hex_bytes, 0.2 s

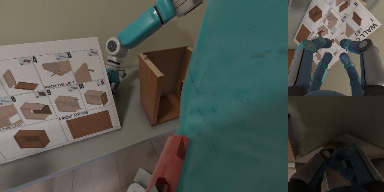R -175 341 343, -30 83 -46, 28 -39 -88, 0, tips 0 24 83, -13 0 98, 0 14 123, -14 0 123. L -379 12 -6, -11 82 57, -98 0 -18, 23, tips 0 18 123, 18 0 123, 0 -18 123, -18 0 123. Base. Head -60 45. Camera 353, 0 71 71, 100 0 0

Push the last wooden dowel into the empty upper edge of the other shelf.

8227CB7DC800800800FEE800800800800800800800800800800800800800800800800800800D06800800800800800800800800800800800800800800800800800
